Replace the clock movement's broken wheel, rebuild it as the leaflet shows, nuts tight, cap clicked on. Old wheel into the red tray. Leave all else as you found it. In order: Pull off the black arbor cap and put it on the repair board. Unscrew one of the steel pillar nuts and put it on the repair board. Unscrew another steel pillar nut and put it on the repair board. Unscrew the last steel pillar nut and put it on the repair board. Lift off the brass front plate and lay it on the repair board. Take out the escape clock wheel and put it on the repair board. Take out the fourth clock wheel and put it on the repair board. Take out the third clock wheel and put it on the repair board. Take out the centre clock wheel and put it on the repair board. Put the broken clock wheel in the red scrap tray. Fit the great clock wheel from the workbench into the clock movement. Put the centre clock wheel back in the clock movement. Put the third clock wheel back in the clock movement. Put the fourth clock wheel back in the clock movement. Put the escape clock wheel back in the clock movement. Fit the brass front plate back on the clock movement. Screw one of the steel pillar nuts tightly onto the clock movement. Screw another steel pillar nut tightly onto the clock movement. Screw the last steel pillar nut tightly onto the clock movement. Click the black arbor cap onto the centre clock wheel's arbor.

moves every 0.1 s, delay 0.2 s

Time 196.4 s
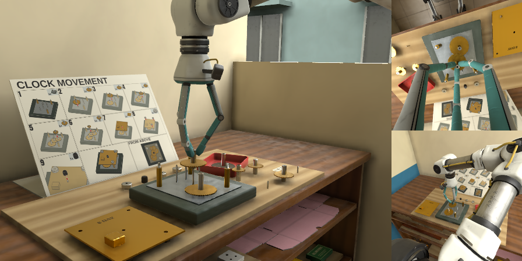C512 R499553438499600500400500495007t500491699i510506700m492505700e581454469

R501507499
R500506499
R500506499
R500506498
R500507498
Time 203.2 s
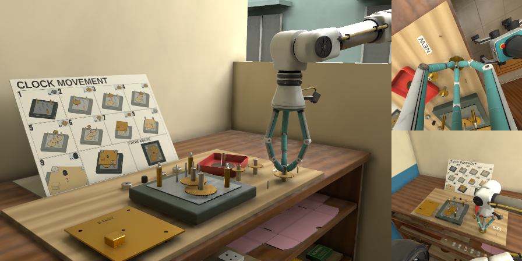C512 R556570469500600500486500401008t500491699i509505699m491506700e643479487

Ri495498498
R500498498
R500494498
R500488498
R500478499e505491497
R499467499e506487496
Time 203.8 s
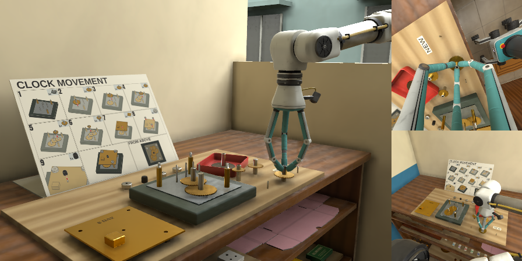C512 R556570468500600500486500401008t500491699i509505699m491506700e644478487

R499459498i494498498m508494497e504484495
R497457497i493497497m509493496e503483495
R494461496t500506498i492497497m510493496
R490466494t500507498i492496497
R484471492
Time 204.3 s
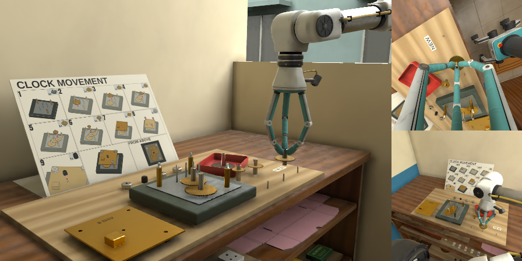C512 R555556468500600500486500401007t500491699i509505699m491505700e645472485

R478475490i492497497
R472481487
R467486485
R459491482e457483498
R451495478e448483496
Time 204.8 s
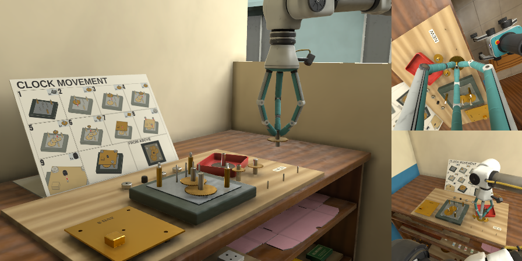C512 R547546465500600500486500401007t500491699i508506699m491505700e635465485

R443497474e439484493
R436498471e433487490
R434499471t500505498i493497498m509494496e433490487
R435499471t500504499i495498499m508495497
R442501473
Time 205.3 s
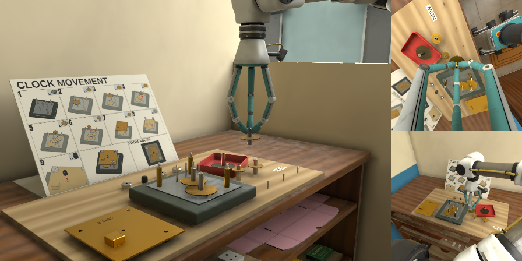C512 R526544456500600500486500401007t500491699i508506699m491505700e609458481

R449502477i495498498
R462507482i494497497m509494496
R474513488t500506498i493497497m510493496
R485516493i492497497m511493495e485507497
R494516496t500507497
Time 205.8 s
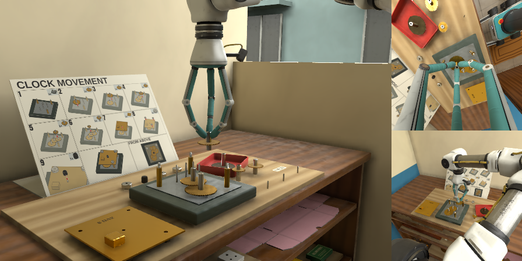C512 R504546447501600500486500401008t500490700i509506699m491505700e589459475

R498512498
Rt500504499i495498499m508495497
hold
Ri495498498
Rm509494497
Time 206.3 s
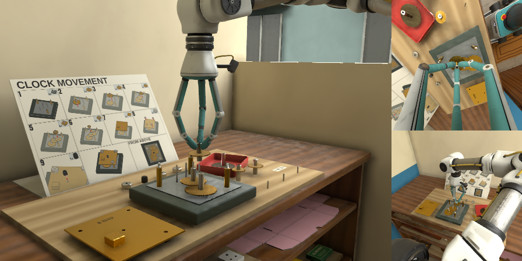C512 R502551446500600500486500401008t500491699i509506699m491505700e587460475

hold
hold
R500501499
R501503499
R501506499
